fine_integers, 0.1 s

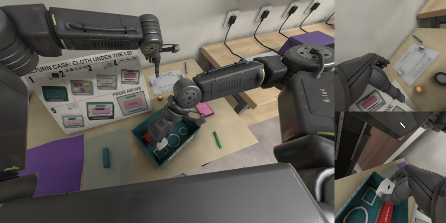R 264 -2 938, -5 7 -100, -55 83 9, 23, tips 13 15 104, 13 63 105, 6 37 53, -9 36 47, -18 35 43. L 570 -14 1020, 0 0 -100, -100 0 0, 81, tips 13 10 103, 18 -89 104, 3 -90 105, -11 -90 102, -24 -88 86. Base. Camera 123 -8 1352, 54 -7 -84, -12 -99 0
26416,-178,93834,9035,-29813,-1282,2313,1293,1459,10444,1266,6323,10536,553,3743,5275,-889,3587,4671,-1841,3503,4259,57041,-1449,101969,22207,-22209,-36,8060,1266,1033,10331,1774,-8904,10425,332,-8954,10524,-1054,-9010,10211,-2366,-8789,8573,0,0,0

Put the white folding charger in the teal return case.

25893,135,90230,9296,-29734,-1377,805,1479,3708,9901,1541,4013,9880,552,3693,5345,-908,3608,4642,-1806,3501,4257,57058,-1504,101966,22210,-22212,-44,8060,1266,1033,10331,1774,-8904,10425,332,-8954,10524,-1054,-9010,10210,-2366,-8789,8573,2,1,-1
